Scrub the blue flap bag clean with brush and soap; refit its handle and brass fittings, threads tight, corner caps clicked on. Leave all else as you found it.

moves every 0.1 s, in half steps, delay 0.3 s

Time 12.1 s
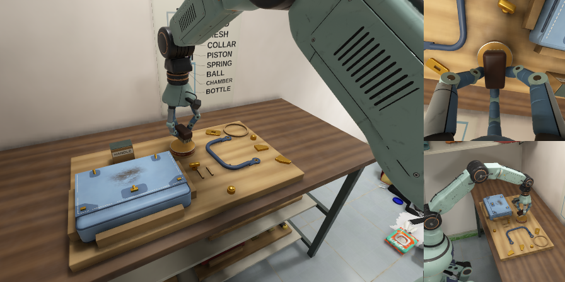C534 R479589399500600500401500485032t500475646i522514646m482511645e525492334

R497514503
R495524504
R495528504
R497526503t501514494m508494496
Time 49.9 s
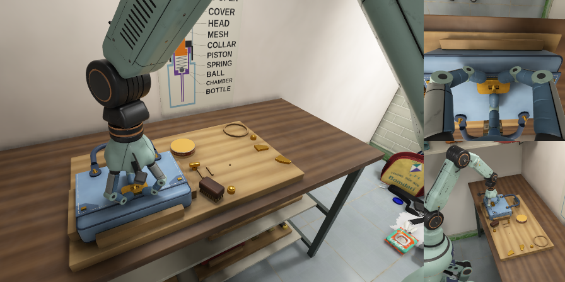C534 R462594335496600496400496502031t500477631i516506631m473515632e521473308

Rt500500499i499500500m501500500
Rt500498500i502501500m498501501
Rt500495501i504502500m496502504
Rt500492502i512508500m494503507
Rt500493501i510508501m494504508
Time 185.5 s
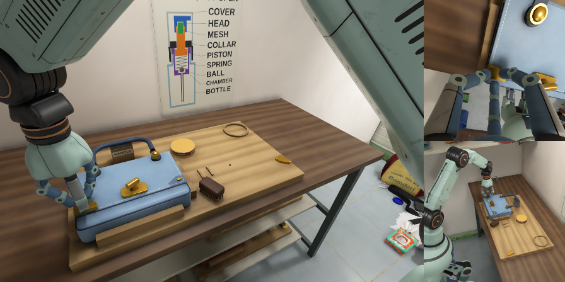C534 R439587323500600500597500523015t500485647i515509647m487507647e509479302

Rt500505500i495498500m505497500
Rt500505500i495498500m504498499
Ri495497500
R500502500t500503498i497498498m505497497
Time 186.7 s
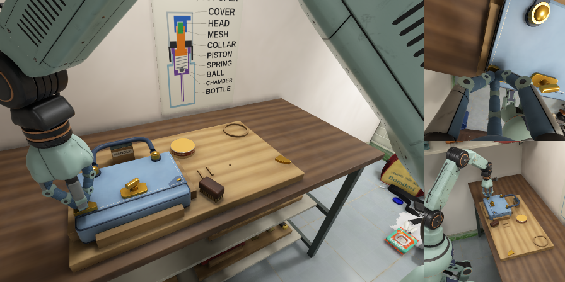C534 R438588323500600500597500523000t500493647i508504647m495504647e509480302

hold
R500534503
hold
hold
R500526503t500514492i483490488m518488487
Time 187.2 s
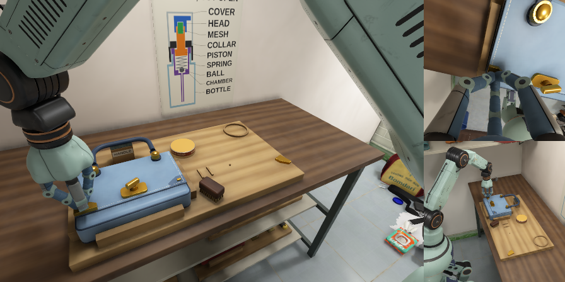C534 R438588323499600500597501523000t500495647i506504646m495505647e508480302

R501516504500498497500t500499497i497498495m503496495
R512496508500490497500t500484500i513507500m486506500
R527472517500480500500t500480500i519511500m480510500
R548452527500464500500
R566448536500448500500t500488500
R576462541500438500500
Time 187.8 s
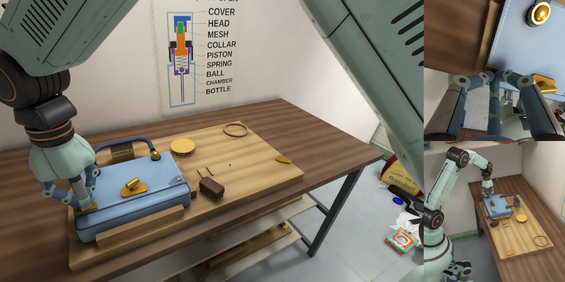C534 R440587324500600500596500528008t500487646i510506645m490505645e509479302

R582476546500432500500
R588494547500430500500
R591508547500428500500
R589512548502426499500
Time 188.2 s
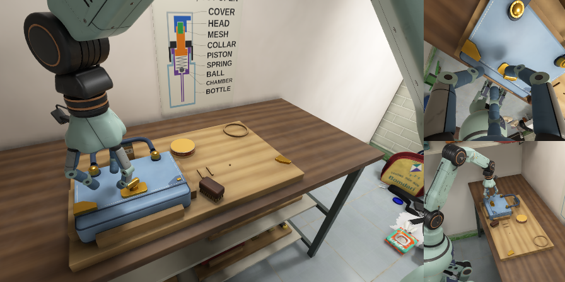C534 R455578332499600500578500563041t500472646i525514646m475514646e521471303

R589512548502426499500
R589514548499426498500
R590514550499426498500
R589514548502428499500
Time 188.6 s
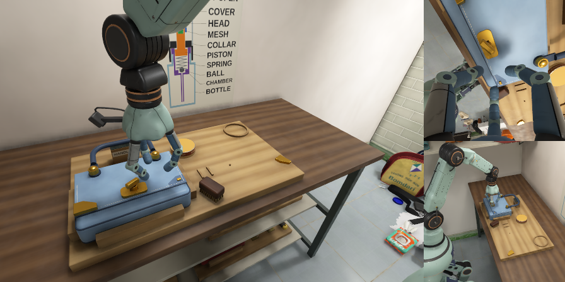C534 R474579342499600500534500594042t500471646i525515646m475514646e532465304

R588514547502428499500
R588514547500426500500
R589514548500426500500
R591514547502428499500
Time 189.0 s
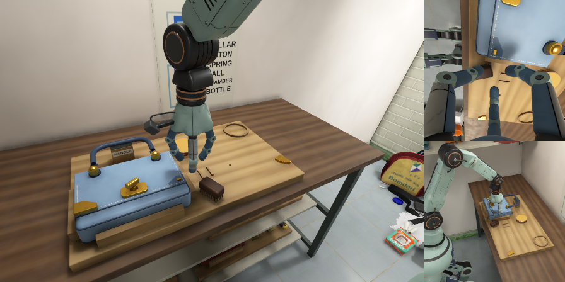C534 R494582353499600500480500598042t500471646i525515646m475514646e540463306

R589512548502426499500
R589512548502426499500
R590514550502426499500
R590516550502426499500
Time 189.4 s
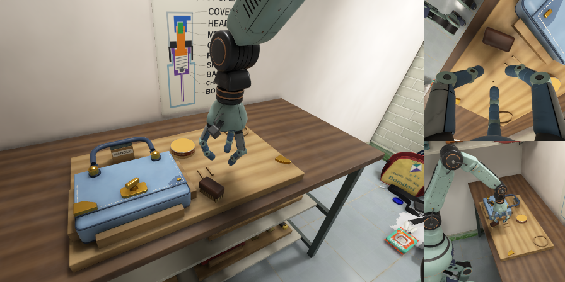C534 R514585363499600500432500573042t500471646i525515646m475514646e545463309

R588514547500428500500
R589514548502426499500
R589514548502428499500
R585514547502430499500
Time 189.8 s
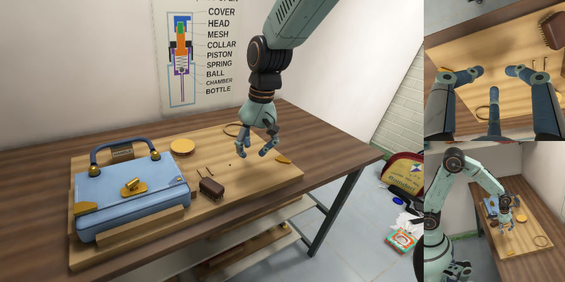C534 R534589374499600500403499526042t500471646i525515646m475514646e550464315

R577512543502436499500
R559510531502450499500
R539506519500466497500
R519502510500484497500
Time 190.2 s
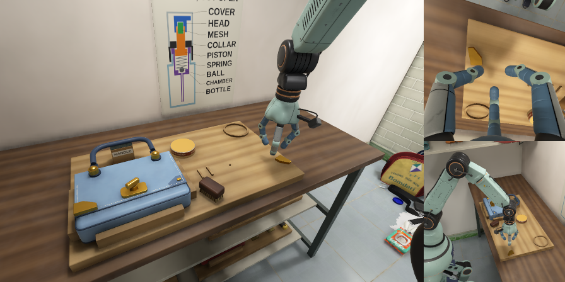C534 R553591384499600500403499474042t500471646i525515646m475514646e556468322

hold
hold
hold
R500512500
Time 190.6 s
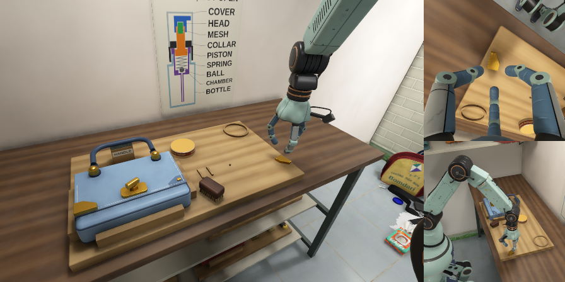C534 R560592388500600500411500454042t500471646i525515646m475514646e559470326

R502524499
R502538499
R502548499
R502544499
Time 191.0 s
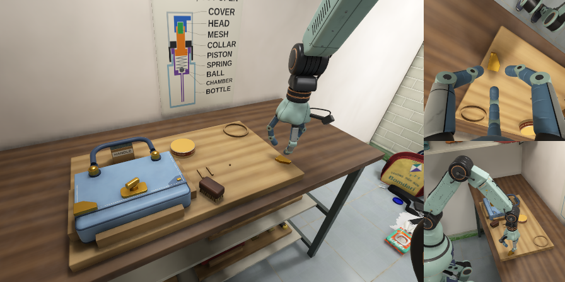C534 R560594388500600500411500454042t500471646i525515646m475514646e559470326

R500534500
R500520500501500502500
R500512500
hold
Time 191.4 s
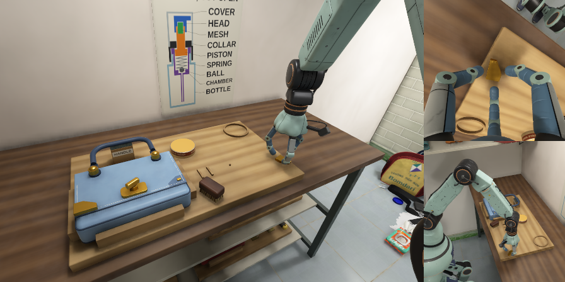C534 R560603388500600500411500454042t500471646i525515646m475514646e559474331

hold
R500502500i500500501
hold
Rm500501501
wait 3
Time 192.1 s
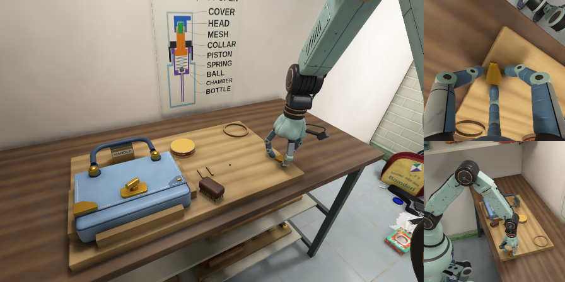C534 R560605388500600500411500454042t500471646i525514646m475514646e559476333

R500500500t500504500i495497500m504498500
hold
Rm505497500
Rt500504501i495497500m504497500
Rt500504501i495497500m504497500
Rt500504500i495497500m505497500
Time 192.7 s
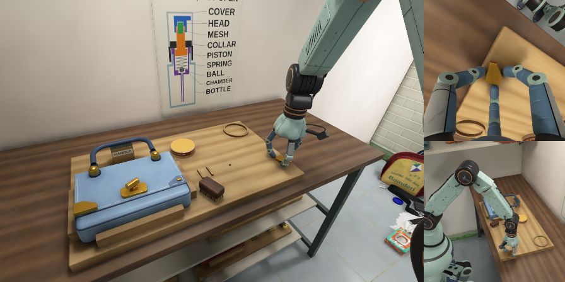C534 R560605388500600500411500454035t500474646i522513647m478513647e559476333

Rt500506500i495497500m505497500
Rt500503499i498499499m502499499
Rt500505498i493496497m506497497
Rt500508496i489494494m511494494
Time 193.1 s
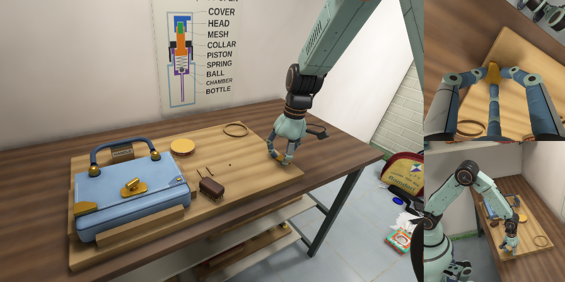C534 R560605388500600500411500454026t500478647i518510647m482510647e559476333

Rt500509496i488493494m512493494
hold
Rm511494495
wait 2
R497494500500502500500
R491484495500506500500
R472476484500520500500
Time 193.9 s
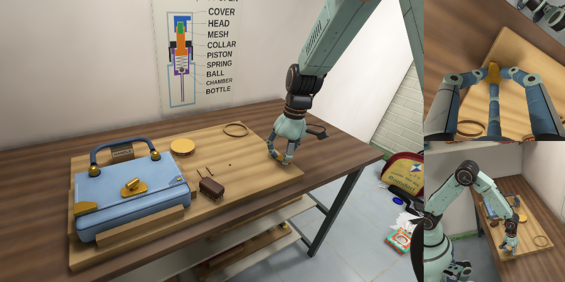C534 R560605388500600500411500454024t500479647i517510647m483510646e559476333

R449472472500534500500
R430474462499548498500
R416478455499558498500
R412480453500562500500
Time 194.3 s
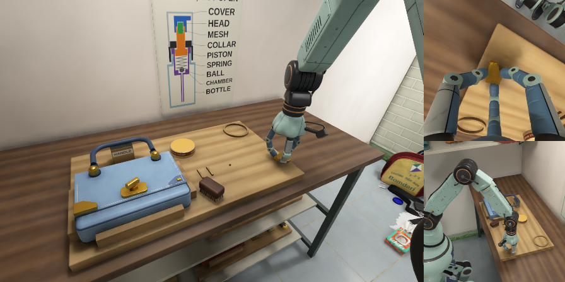C534 R558602387500600500408500461024t500479647i517510647m483510646e558474330

R411478452500562500500
R408476451498562501500
R411478452498562501500
R409480453500564503500
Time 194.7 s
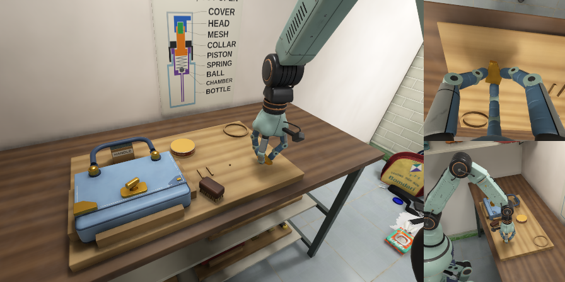C534 R541597377501600500400501500024t500479647i517510647m483510646e551469322

R411480454501562502500
R411478452498564501500
R411478452498564501500
R411480454498562501500
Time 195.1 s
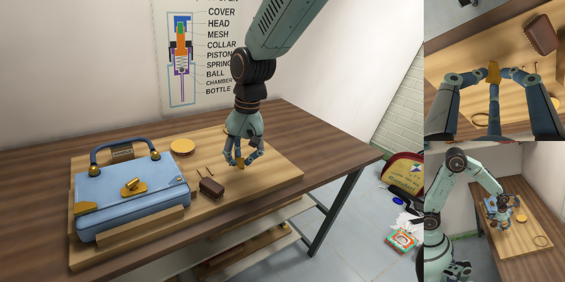C534 R521592367500600500411500545024t500479647i517510647m483510646e546465315

R411480454498562501500
R418484456500558500500
R426488460500552500500
R449494472498536501500
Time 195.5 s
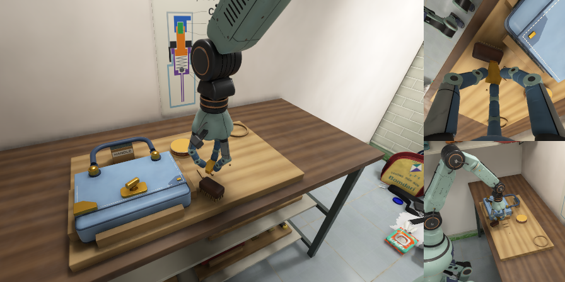C534 R501588356500600500441500581024t500479647i517510647m483510646e541464309

R472500484500520503500
R488502495500510503500
hold
hold
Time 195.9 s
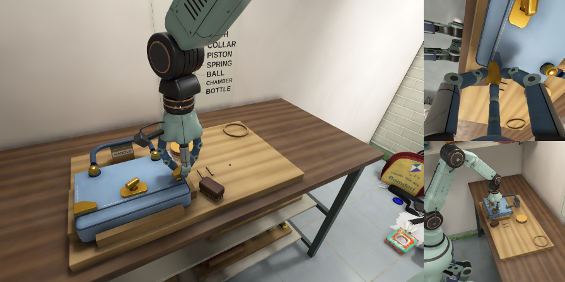C534 R486585348501600500474500597024t500479647i517510647m483510646e535465307

Ri488493493m511495495
hold
R502504499
R503510500
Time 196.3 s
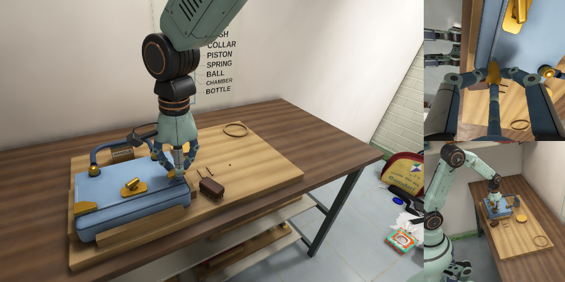C534 R484585347500600500478500598024t500479647i517510647m483510646e535465307

R503516500500500503500
R501518502498500504500
R501516502
R502514499
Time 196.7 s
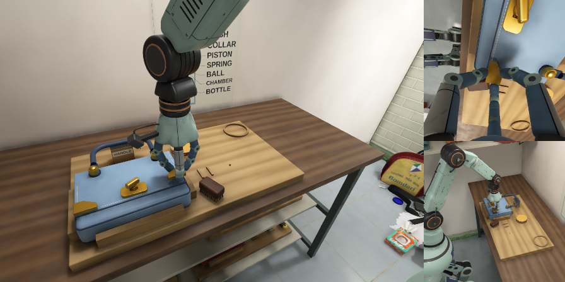C534 R484586347500600500478500598024t500479647i517510646m483510646e535466307

R502510499
R500506500
hold
R500502500
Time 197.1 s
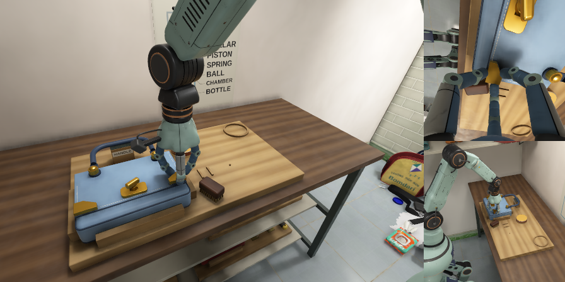C534 R484590347498600499478500598024t500479647i517510646m483510646e534467309

hold
hold
Rt500504499i494497498m505498498
Rt500499500i499500500m500499500
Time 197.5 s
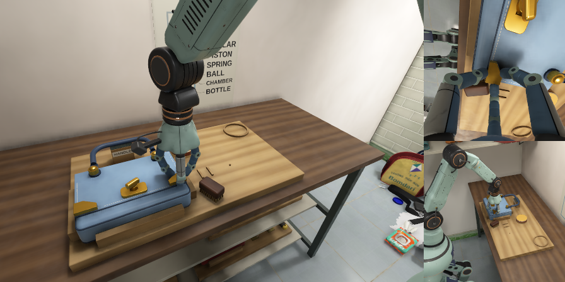C534 R484590347498600499478500598024t500479647i517510646m483510646e533467309

Rt500498500i502501500m498501500
Rt500496500i503502500m497502500
hold
Rt500498500
Ri502501500m498501500
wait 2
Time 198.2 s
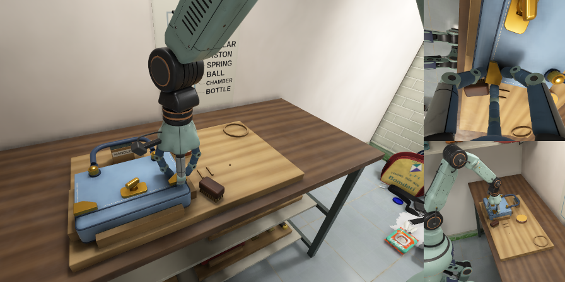C534 R484591347498600499478500598031t500475647i520512646m480512646e533467309

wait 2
R500492500502500499500
R500484500500500497500
R499482498500500497500
R497486497500500497500
R497492497
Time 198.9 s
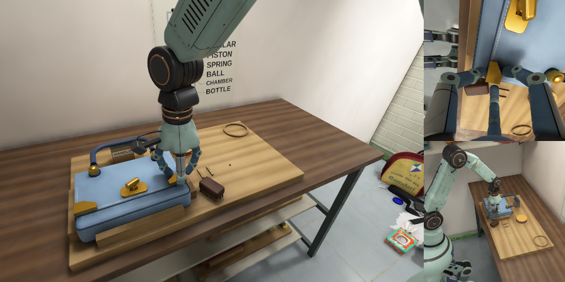C534 R484589347498600500478500598034t500475647i521512646m479512646e534467309

hold
hold
Rt500505500i496498500m504498500
hold
